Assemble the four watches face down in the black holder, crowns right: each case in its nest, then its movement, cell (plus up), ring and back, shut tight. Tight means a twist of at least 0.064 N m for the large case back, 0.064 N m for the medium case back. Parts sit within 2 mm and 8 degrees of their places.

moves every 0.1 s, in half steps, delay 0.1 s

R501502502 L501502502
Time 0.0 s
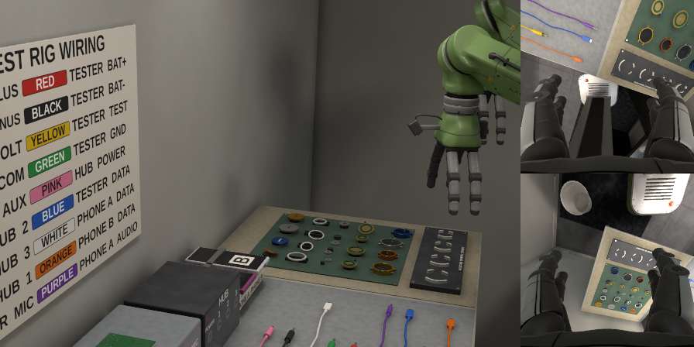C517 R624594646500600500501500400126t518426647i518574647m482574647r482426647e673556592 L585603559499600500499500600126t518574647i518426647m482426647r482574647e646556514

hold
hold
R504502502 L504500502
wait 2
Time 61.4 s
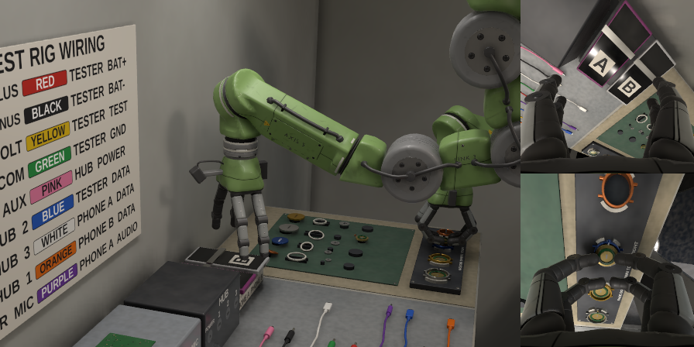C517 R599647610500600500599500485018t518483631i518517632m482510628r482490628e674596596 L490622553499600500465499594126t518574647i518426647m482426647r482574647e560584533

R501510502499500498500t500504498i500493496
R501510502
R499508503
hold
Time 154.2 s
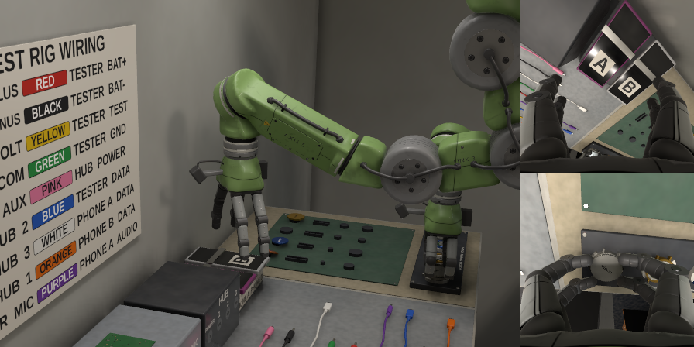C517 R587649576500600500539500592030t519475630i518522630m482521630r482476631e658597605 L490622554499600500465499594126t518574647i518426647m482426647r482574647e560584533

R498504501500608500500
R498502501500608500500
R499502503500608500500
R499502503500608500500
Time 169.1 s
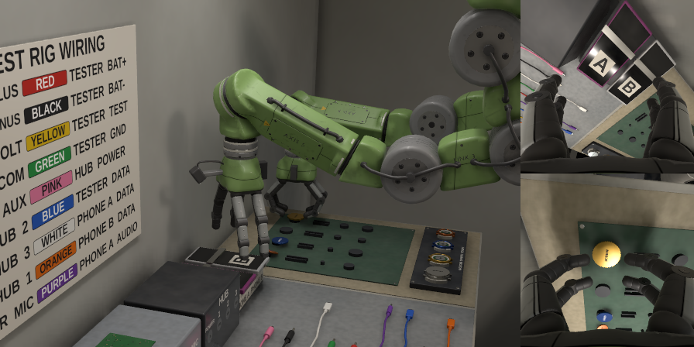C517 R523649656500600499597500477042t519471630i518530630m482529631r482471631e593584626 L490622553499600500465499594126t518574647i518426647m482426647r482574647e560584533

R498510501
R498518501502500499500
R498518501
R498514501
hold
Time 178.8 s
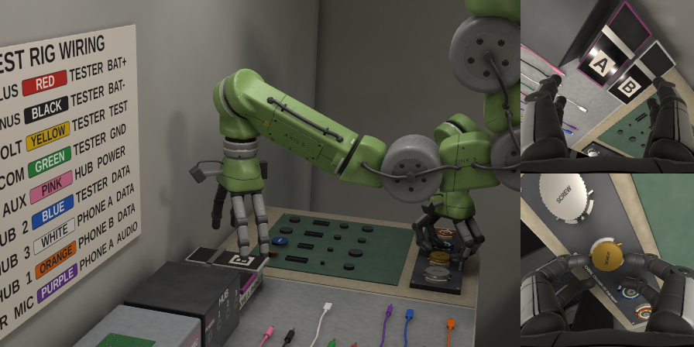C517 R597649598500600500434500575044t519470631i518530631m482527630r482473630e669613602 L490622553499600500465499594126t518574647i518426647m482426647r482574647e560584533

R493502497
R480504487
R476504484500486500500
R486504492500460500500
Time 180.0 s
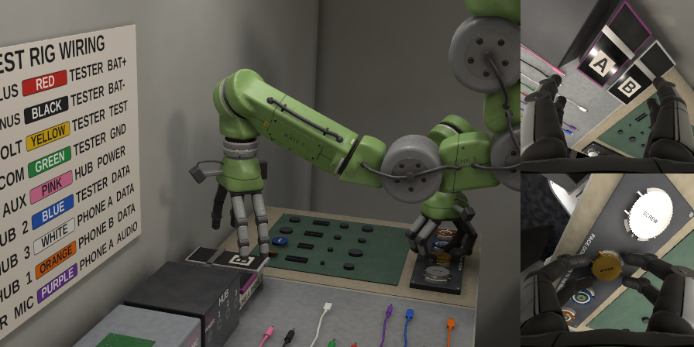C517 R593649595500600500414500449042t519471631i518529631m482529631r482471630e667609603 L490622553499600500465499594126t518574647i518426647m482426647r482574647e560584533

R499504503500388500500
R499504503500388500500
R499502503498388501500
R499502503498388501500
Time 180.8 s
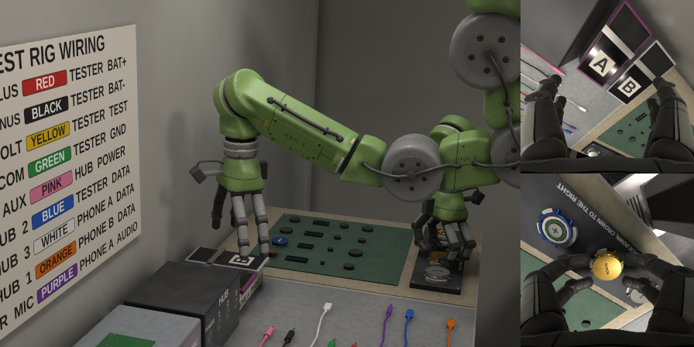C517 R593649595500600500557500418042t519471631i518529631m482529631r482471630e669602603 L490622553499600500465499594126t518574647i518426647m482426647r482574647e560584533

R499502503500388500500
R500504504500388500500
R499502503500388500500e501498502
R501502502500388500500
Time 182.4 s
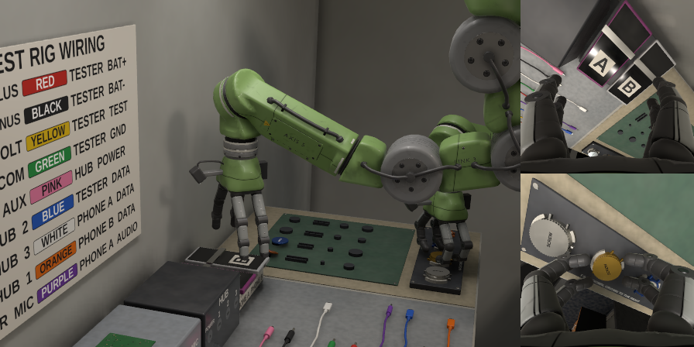C517 R593649595500600500474500597042t519471631i518529631m482529631r482471630e669596603 L490622553499600500465499594126t518574647i518426647m482426647r482574647e560584533

hold
Rt500506500i500494500m500494500r500505500
Rt500512500i500489500m500489500r500511500
Rt500512500i500488500m500488500r500512500
Rt500508500i500489500m500489500r500511500
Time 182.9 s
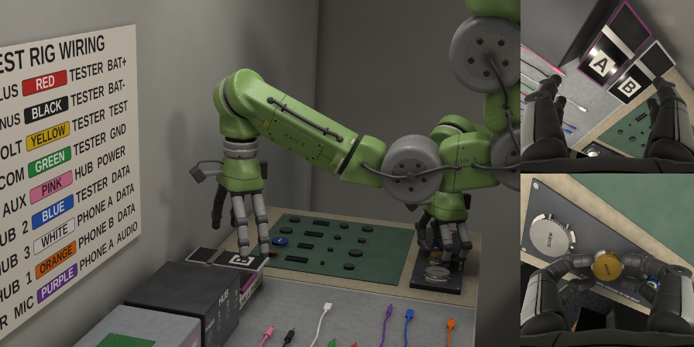C517 R593649595500600500475500597024t519480631i518521631m482521631r482479631e669596603 L490622553499600500465499594126t518574647i518426647m482426647r482574647e560584533

Rt500497500i500495500m500499500r500502500
Rt500495499i500497498m500496498r500503498
Rt500498498i500494496m500494496r500507496
Rt500499498r500507496
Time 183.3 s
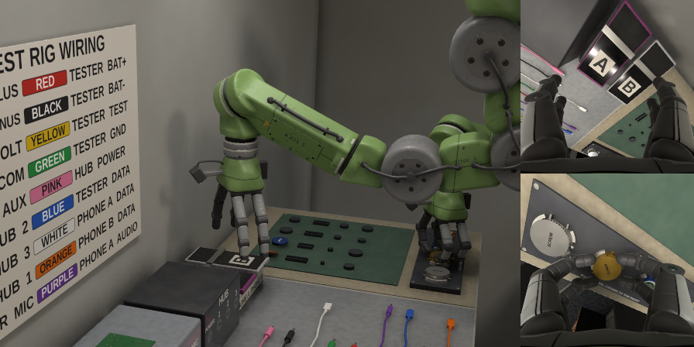C517 R593649595500600500475500597026t519477631i518519631m482520631r482479631e669596603 L490622554499600500465499594126t518574647i518426647m482426647r482574647e560584533

Rr500507497
hold
hold
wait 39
R501504502500512500500
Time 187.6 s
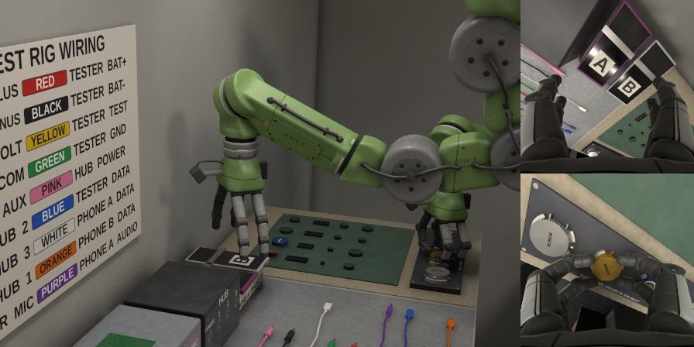C517 R593649595500600500475500597025t519478629i518519631m482520631r482479631e669596603 L490622554499600500465499594126t518574647i518426647m482426647r482574647e560584533

R501504502500536500500
R499504503498564501500
R498504501498588501500
R498502501500600500500
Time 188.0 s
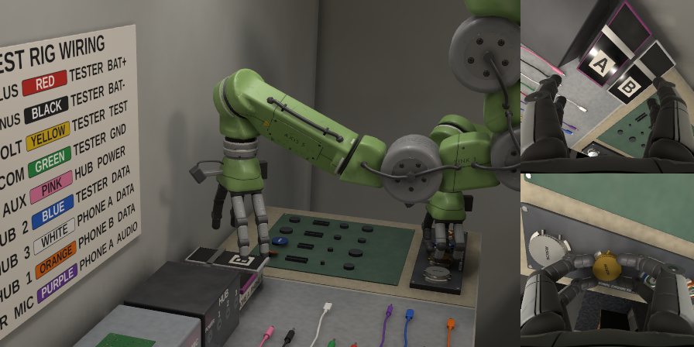C517 R593649595499600500516501599025t519478629i518519631m482520631r482479631e669598603 L490622554499600500465499594126t518574647i518426647m482426647r482574647e560584533

R498502501500604500500
R498504501500606500500
R501504502499606498500
R500502500499604498500
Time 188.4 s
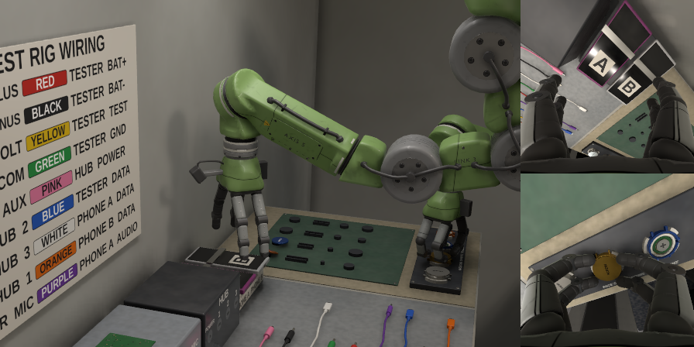C517 R594649595500600500579500561025t519478629i518519631m482520631r482479631e669602603 L490622554499600500465499594126t518574647i518426647m482426647r482574647e560584533

R498502501500604500500
R498502501500604500500
R498502501500604500500
R498502501500606500500
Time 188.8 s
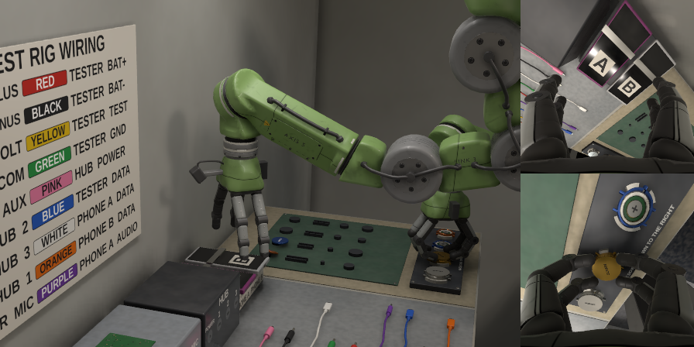C517 R594649595500600500600500491025t519478629i518519631m482519631r482479631e668605603 L490622553499600500465499594126t518574647i518426647m482426647r482574647e560584533

R498502501500606500500
R499502503499606498500
R498502504497604499500
R498504504500604500500
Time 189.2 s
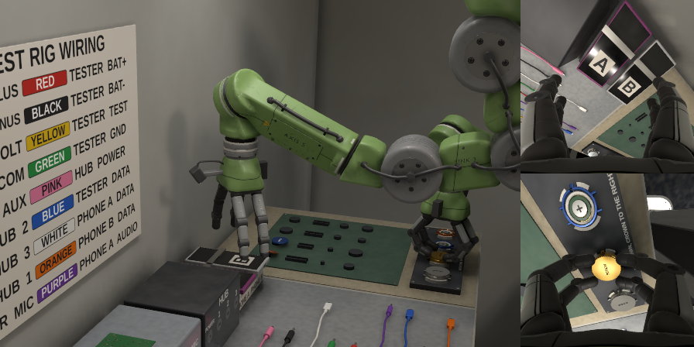C517 R593649595500600500565500424025t519478629i518519630m482519630r482479631e667608603 L490622553499600500465499594126t518574647i518426647m482426647r482574647e560584533

R499504503500602500500
R499504503500604500500
R499504503499604498500e496504500
R499502503499594498500
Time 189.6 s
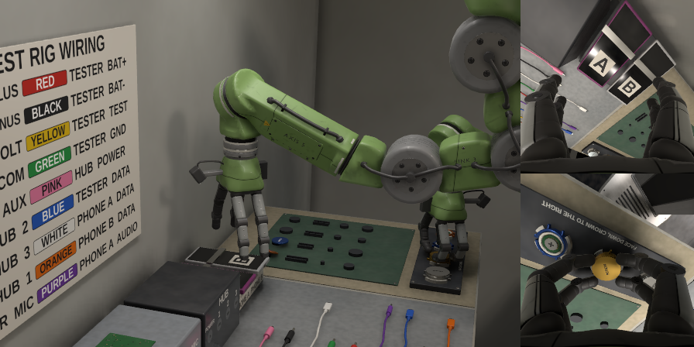C517 R593649595500600500496500400025t519478629i518519630m482519630r482479631e666611603 L490622553499600500465499594126t518574647i518426647m482426647r482574647e560584533

R499504503500578500500
R499504503500552500500e501500502
R501502502498524501500
hold
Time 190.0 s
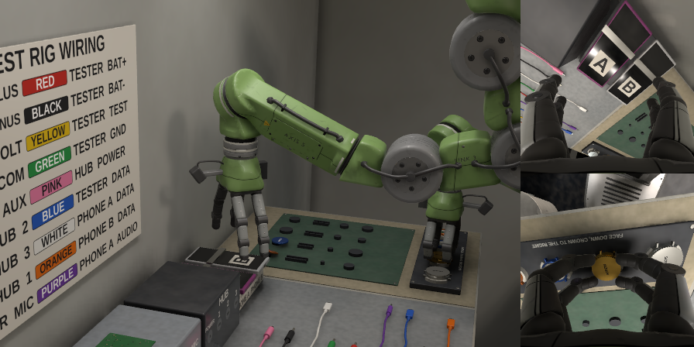C517 R593649595500600500457500410025t519478629i518519630m482519630r482478632e666611603 L490622553499600500465499594126t518574647i518426647m482426647r482574647e560583533

R499504503
L499502503
hold
hold
Rt500500501i500498499m500498499r500505498
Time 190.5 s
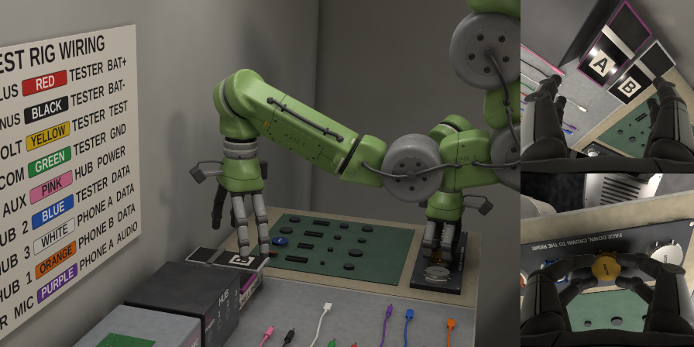C517 R593649595499600500457500410025t519478629i518519630m482519630r482478631e666611603 L490622554499600500465499594126t518574647i518426647m482426647r482574647e560584533

Rt500498501i500503500m500503500r500500499
Ri500506500m500505500r500497499
Rt500498501m500506500
hold
hold
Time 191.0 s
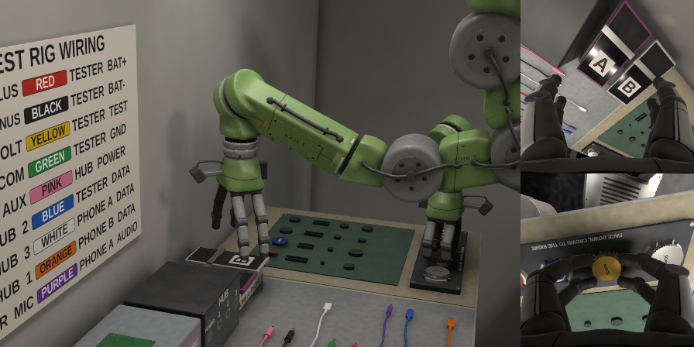C517 R593649595499600500457499410032t519476630i518524630m482524630r482476631e666611603 L490622554499600500465499594126t518574647i518426647m482426647r482574647e560584533

hold
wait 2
R500502504500496500500
R500502504500472500500
R501504502500444500500
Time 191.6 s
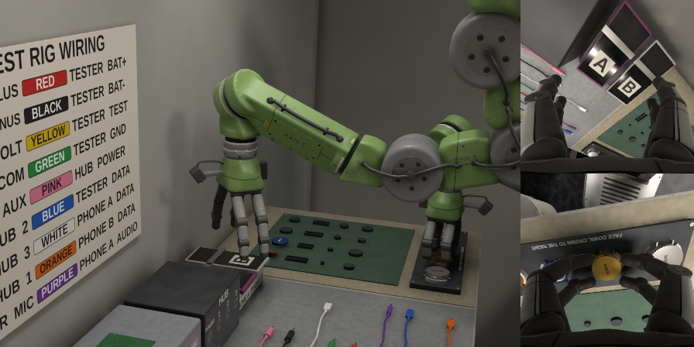C517 R593649595499600500460500408033t519475631i518525630m482525630r482475631e667611603 L490622554499600500465499594126t518574647i518426647m482426647r482574647e560584533

R501504502500416500500
R499502503500398500500
R499502503500390500500
R499502503500386500500
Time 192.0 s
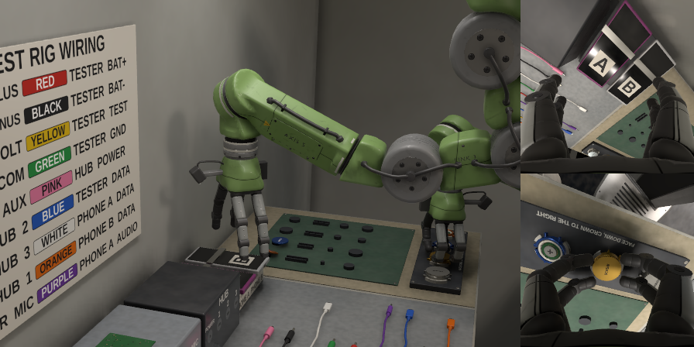C517 R593649595500600500512500401033t519475631i518525630m482525630r482475631e667609603 L490622554499600500465499594126t518574647i518426647m482426647r482574647e560584533

R499502503500386500500
R499502503501386502500
R501504502501386502500
R502504503500386500500
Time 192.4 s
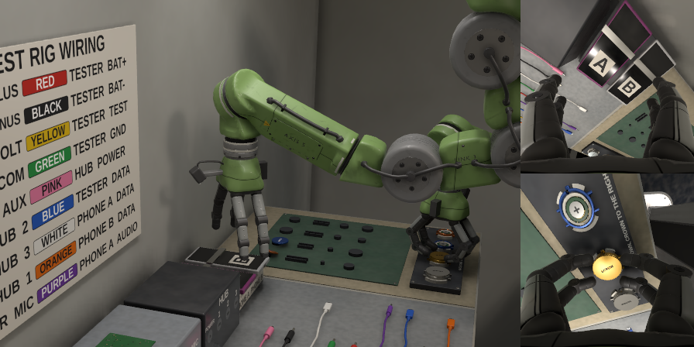C517 R593649595500600500581500442033t519475631i518525630m482525630r482475631e668606603 L490622554499600500465499594126t518574647i518426647m482426647r482574647e560584533

R499502503500386500500
R499502503500386500500
R499502503500388500500
R499502503498388501500
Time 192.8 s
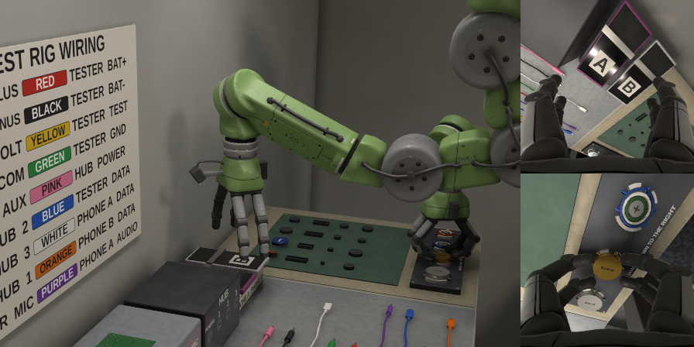C517 R594649595500600500595500531033t519475631i518525630m482525630r482475631e668601603 L490622554499600500465499594126t518574647i518426647m482426647r482574647e560584533

R499502503498386501500
R501502502500386500500e501496502
R501504502501386502500
R499504503500390500500e501502502
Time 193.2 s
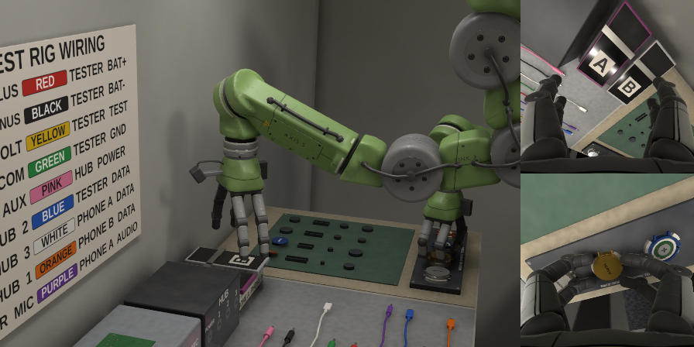C517 R593649595500600500551500586033t519475631i518525630m482525630r482475631e669599603 L490622554499600500465499594126t518574647i518426647m482426647r482574647e560584533

R500502504500404500500
R500502504500426500500
R499502503498458501500
hold
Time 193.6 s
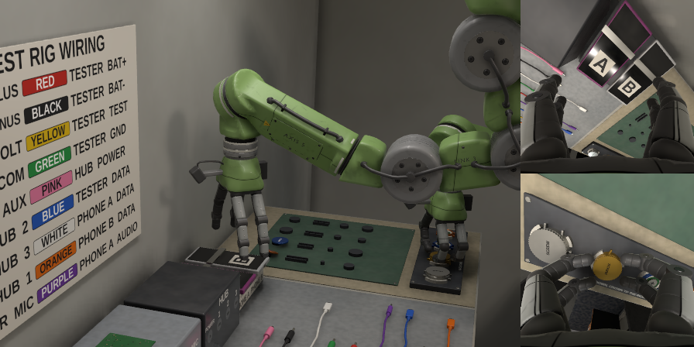C517 R594649595500600500480500598033t519475631i518525630m482525630r482475631e669598603 L490622553499600500465499594126t518574647i518426647m482426647r482574647e560584533

R499502503500498500500
hold
hold
Rt500505500i500497500m500497500r500503500
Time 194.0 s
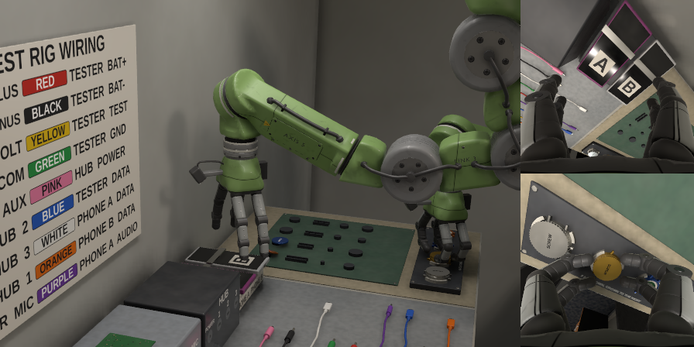C517 R593649595500600500477500597033t519475631i518525630m482525630r482475631e669598603 L490622554499600500465499594126t518574647i518426647m482426647r482574647e560584533

Rt500507500i500492500m500492500r500508500
Ri500489500m500489500r500511500
Ri500495500m500495500r500505500
Rt500498499i500499499m500499499r500502499
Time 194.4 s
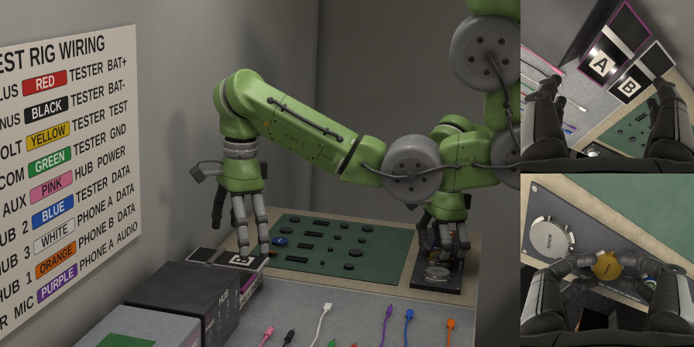C517 R593649595500600500477500597024t519480631i518520632m482521632r482479632e669598603 L490622554499600500465499594126t518574647i518426647m482426647r482574647e560584533

Rt500501498i500496497m500495497r500506497
Rt500503497i500492495m500492495r500509495
Ri500492496m500492496r500508496
hold
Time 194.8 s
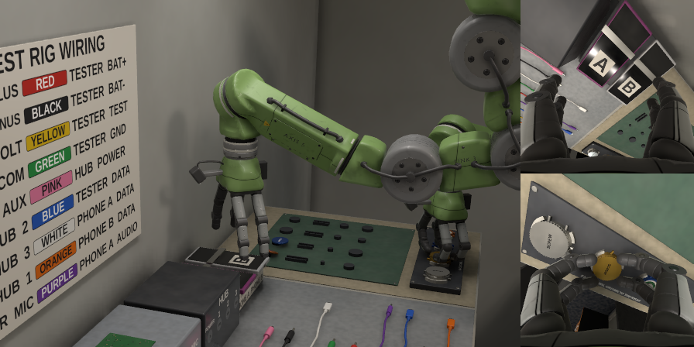C517 R593649595500600500477500597024t519480630i518520631m482521631r482479631e669598603 L490622554499600500465499594126t518574647i518426647m482426647r482574647e560584533

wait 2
R501504502
R501504502500504500500
R501504502500528500500
R499504503500556500500
R499504503500584500500
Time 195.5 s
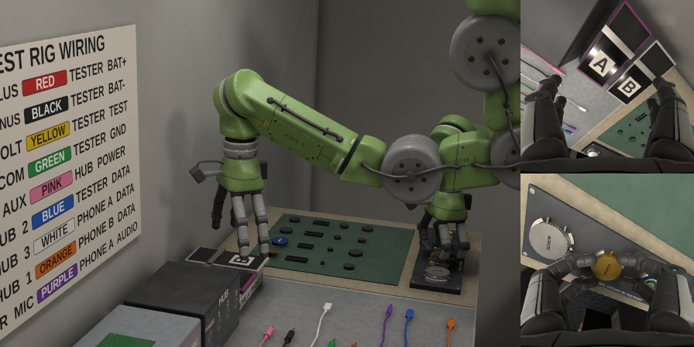C517 R594649595500600500491500600024t519480630i518520631m482521631r482479631e669599603 L490622554499600500465499594126t518574647i518426647m482426647r482574647e560584533

R499504503500602500500
R499504503498612501500
R499504503498614501500
R499504503499614498500
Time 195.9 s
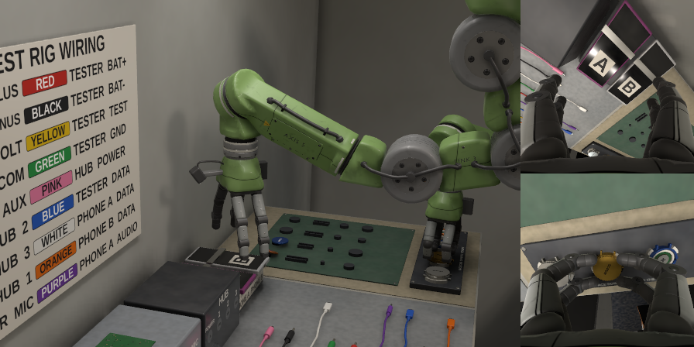C517 R594649595499600500561501580024t519480630i518520631m482521631r482479631e669603603 L490622554499600500465499594126t518574647i518426647m482426647r482574647e560584533

R498504501499614498500
R498504501500614500500
R499504503500614500500
R499504503499614498500
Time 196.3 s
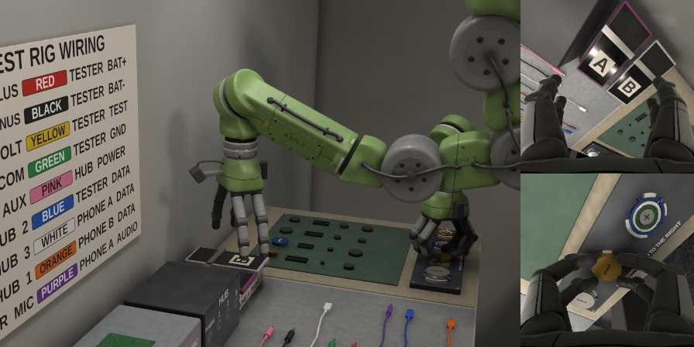C517 R593649595499600500598501519024t519480630i518520631m482520631r482479631e668606603 L490622554499600500465499594126t518574647i518426647m482426647r482574647e560584533

R498504501499614498500
R498504501500614500500
R499504503500614500500
R499504503499614498500
